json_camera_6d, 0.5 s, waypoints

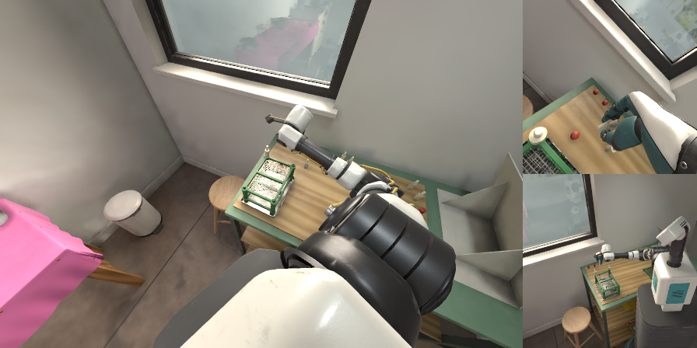R 131 -145 791, -1 61 79, 22 -77 59, 11, tips 15 32 125, 24 57 126, 7 59 125, -10 41 58, -21 41 52. Base. Head -40 52. Camera 705, 0 -61 -79
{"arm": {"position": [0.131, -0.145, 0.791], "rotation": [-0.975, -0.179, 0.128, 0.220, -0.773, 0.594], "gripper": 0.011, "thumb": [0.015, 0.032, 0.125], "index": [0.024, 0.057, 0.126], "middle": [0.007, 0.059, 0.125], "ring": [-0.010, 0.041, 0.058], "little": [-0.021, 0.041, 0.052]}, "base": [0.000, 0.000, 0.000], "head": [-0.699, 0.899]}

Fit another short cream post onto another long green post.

{"arm": {"position": [0.141, -0.066, 0.731], "rotation": [-0.880, -0.374, 0.291, 0.474, -0.694, 0.542], "gripper": 0.000, "thumb": [0.018, 0.050, 0.119], "index": [0.022, 0.046, 0.122], "middle": [0.006, 0.052, 0.122], "ring": [-0.011, 0.043, 0.056], "little": [-0.021, 0.042, 0.050]}, "base": [0.000, 0.000, 0.000], "head": [-0.698, 0.899]}
